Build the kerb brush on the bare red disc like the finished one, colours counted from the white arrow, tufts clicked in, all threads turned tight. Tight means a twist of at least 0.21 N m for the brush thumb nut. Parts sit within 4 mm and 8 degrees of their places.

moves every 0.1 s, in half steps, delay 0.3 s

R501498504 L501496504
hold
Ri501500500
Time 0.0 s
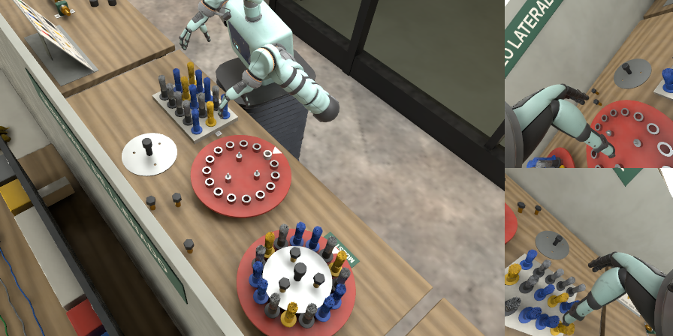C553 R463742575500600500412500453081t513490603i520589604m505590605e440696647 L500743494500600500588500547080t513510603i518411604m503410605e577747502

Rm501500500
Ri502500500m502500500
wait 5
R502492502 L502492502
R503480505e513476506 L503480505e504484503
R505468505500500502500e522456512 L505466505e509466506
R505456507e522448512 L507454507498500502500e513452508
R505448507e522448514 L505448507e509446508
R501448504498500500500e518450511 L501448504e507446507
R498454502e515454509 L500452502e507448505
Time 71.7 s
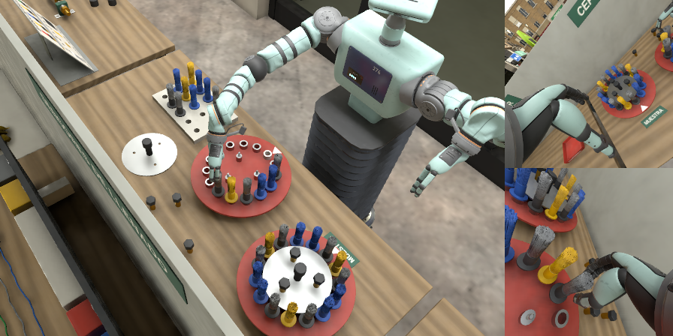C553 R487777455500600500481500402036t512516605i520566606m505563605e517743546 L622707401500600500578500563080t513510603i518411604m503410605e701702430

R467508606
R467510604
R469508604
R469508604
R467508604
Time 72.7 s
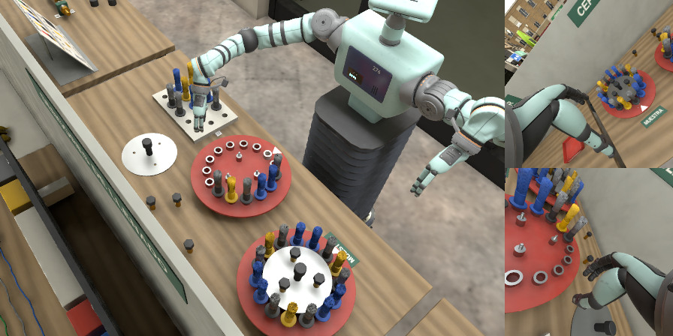C553 R469776511500600500481500402035t513515605i520563606m505563605e511746596 L622707402500600500578500563080t513510603i518411604m503410605e701702430

R470508602
R470506602
R470506602
R470506602
R468506602
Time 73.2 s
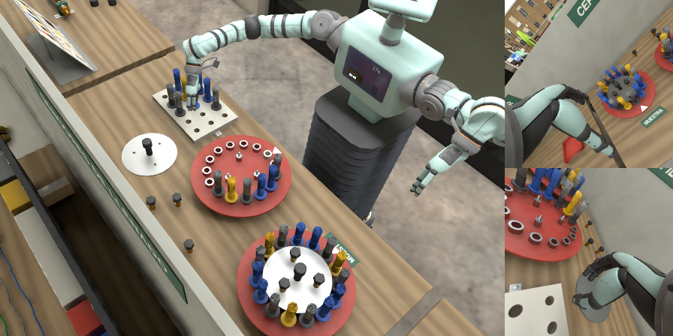C553 R461778536500600500481500402035t513515605i520563606m505563605e515744609 L622707402500600500578500563080t513510603i518411604m503410605e701702430

R468506600
R470506598
R474506591
R480504569
R488502545
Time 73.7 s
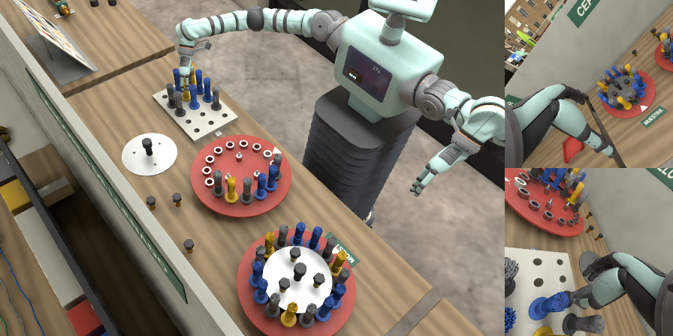C553 R452781564500600499481499402035t513515605i520563606m505563605e519742619 L622707402500600500578500563080t513510603i518411604m503410605e701702430

R496498522
hold
hold
hold
hold
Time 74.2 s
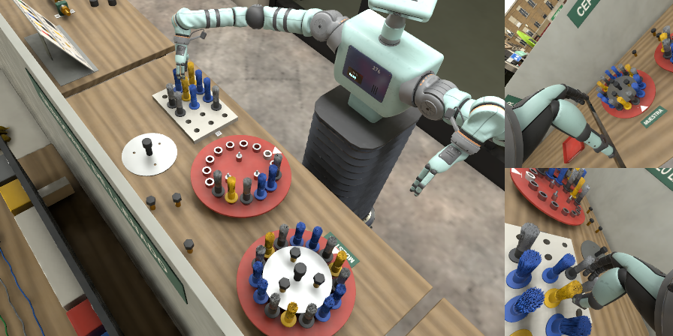C553 R447782580500600500481500402035t513515605i520563606m505563605e519741620 L622707402500600500578500563080t513510603i518411604m503410605e701702430

hold
hold
R502498498
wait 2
R502496500
hold
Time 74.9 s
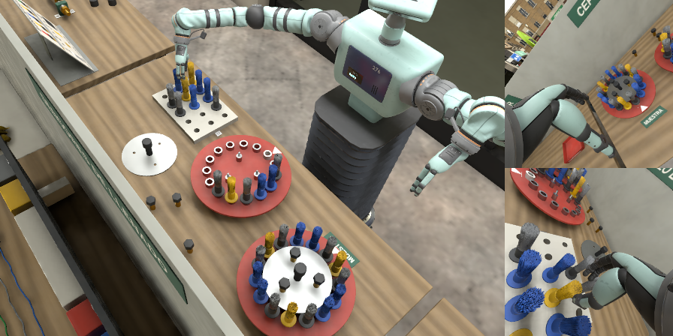C553 R447782580500600500481500402035t513515605i520563606m505563605e519741620 L622707402500600500578500563080t513510603i518411604m503410605e701702430

R502510500
R502536502
R504560503
R504574501
R502570500t500506500i500493500m500494500
R502554500t500511500i500488500m500489500
R502532500t500504500i500498500m500499500
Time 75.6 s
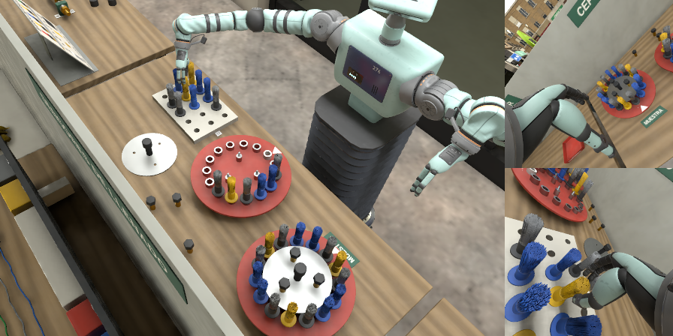C553 R447792580500600500481500402035t513515605i520563606m505563605e520747617 L622707402500600500578500563080t513510603i518411604m503410605e701702430

Rt501510498i499495499m500495499
Rt501517495i499492497m500493497
Rt502520493i499489496m500489496
R502482500
R502456500i498490497
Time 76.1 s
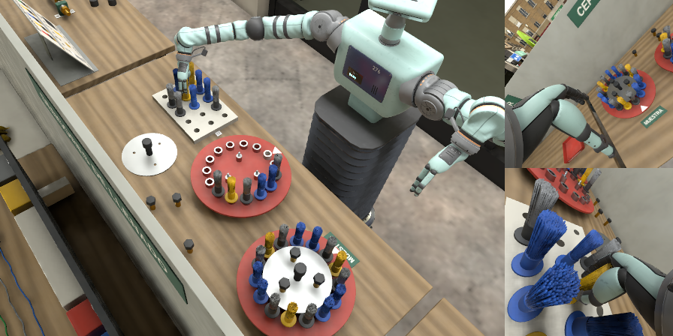C553 R447803580500600500481500402022t513523604i520556606m505557605e520750614 L622707402500600500578500563080t513510603i518411604m503410605e701702430

R502428502
R502404500
R502392500500498500500
R504388499500494500500
R514400488500486500500
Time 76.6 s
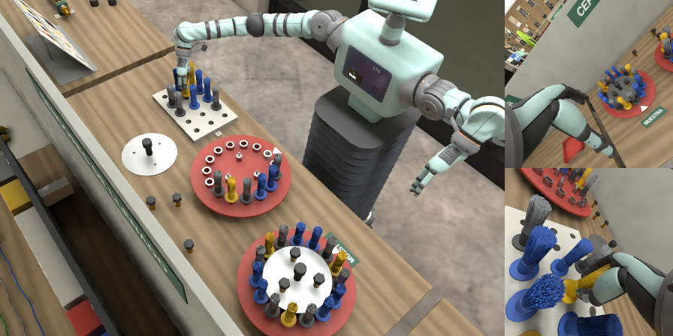C553 R447792580500600500481500402017t513526604i520555605m506556605e520744618 L622707402500600500578500563080t513510603i518411604m503410605e701702430

R532420471500478500500
R550448450498474498500
R567478433498470498500
R574496424498468500500
R577502422500468500500
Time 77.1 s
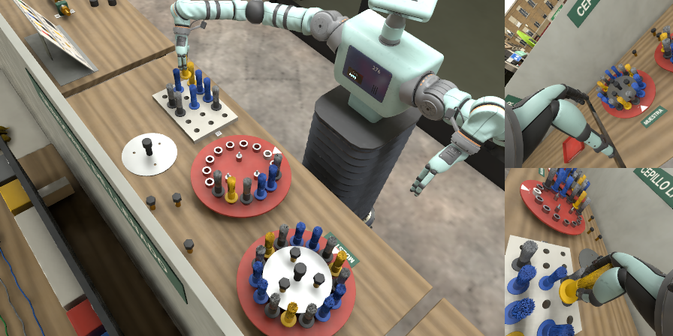C553 R452767575499600501493501400017t513525604i520555605m506556605e519734621 L622707402500600500578500563080t513510603i518411604m503410605e701702430

R579504423500468498500
R579506421498468498500
R579506421496468497500
R577504420498468498500
R577504420498466500500
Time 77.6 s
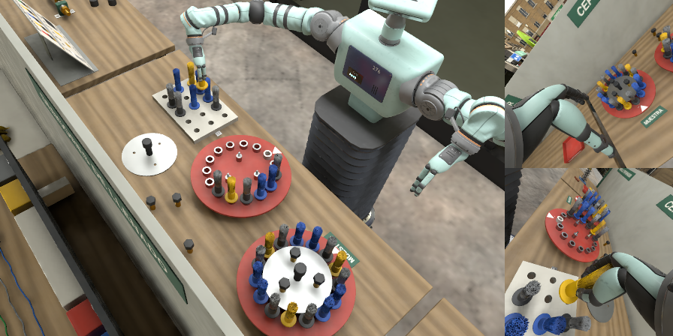C553 R470766557499600501520502402017t513526604i520555605m506556605e519736621 L622707402500600500578500563080t513510603i518411604m503410605e701702430

R579504421498466500500
R579504421498468498500
R577504420498468498500
R577504420498468500500e486530432
R579504421498468500500
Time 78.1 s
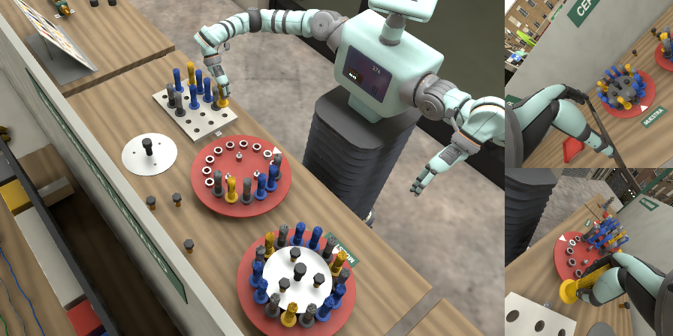C553 R492768533499600501551501414017t513526604i520555605m506556605e514742610 L622707402500600500578500563080t513510603i518411604m503410605e701702430

R577504422498468500500
R576502424498468500500
R576502424498468498500
R577502422498468498500
R574502424500470500500e509514404
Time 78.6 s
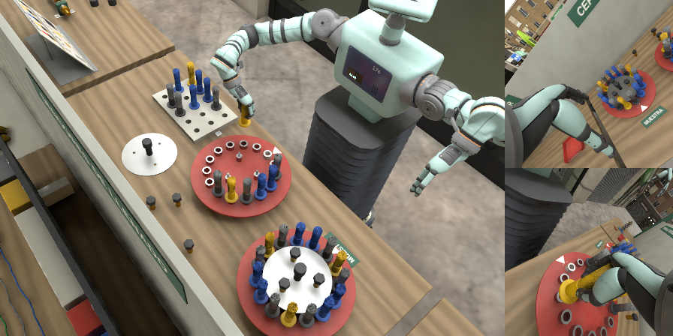C553 R513770511499600500575501434017t513526604i520555605m506556605e511747589 L622707402500600500578500563080t513510603i518411604m503410605e701702430

R572502427500472500500
R561502442498476500500
R543500461498482500500
R524498478498490500500
R509498494498496500500
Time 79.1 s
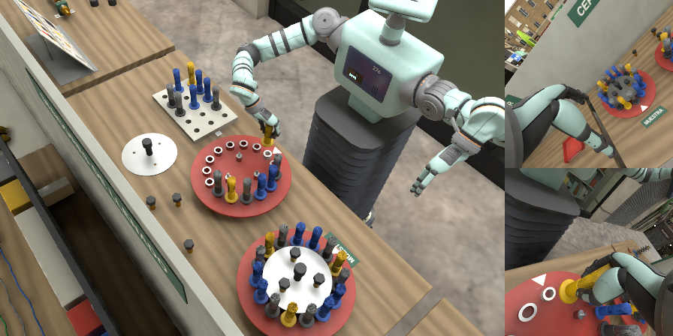C553 R532771492500600501590501456017t513526604i520555605m506556605e512749568 L622707401500600500578500563080t513510603i518411604m503410605e701702430

hold
hold
hold
hold
hold
